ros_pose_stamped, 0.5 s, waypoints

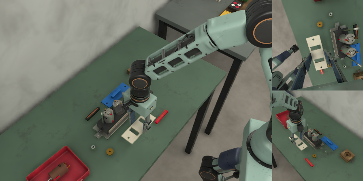R 481 26 965, 0 0 -100, 93 -36 0, 50. Base. Camera 333 531 1841, 19 -59 -79, -95 -31 1
pose: {position: {x: 0.4813, y: 0.0265, z: 0.9652}, orientation: {x: 0.824, y: 0.566, z: 0.001, w: 0.001}}
gripper: {position: 0.0504}
base: {forward: 0.0000, left: 0.0000, turn_left: 0.000}

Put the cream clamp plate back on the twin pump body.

pose: {position: {x: 0.5672, y: -0.0072, z: 1.0288}, orientation: {x: 0.827, y: 0.562, z: -0.001, w: -0.002}}
gripper: {position: 0.0407}
base: {forward: -0.0001, left: -0.0001, turn_left: 0.000}
